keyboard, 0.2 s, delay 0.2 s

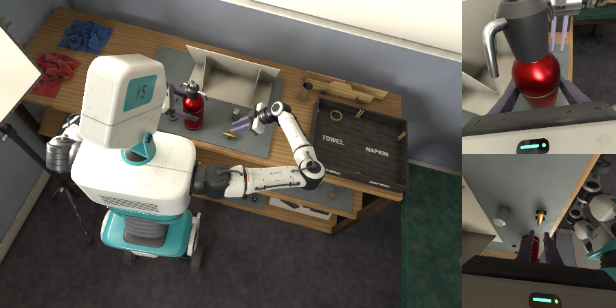R 136 1173 729, -61 78 13, -21 0 -98, 25. L -46 1145 799, 82 56 8, 9 0 -100, 93. Base. Camera 1271, 9 89 45, 99 -10 0

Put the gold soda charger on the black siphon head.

R> d1 f2 L> x10
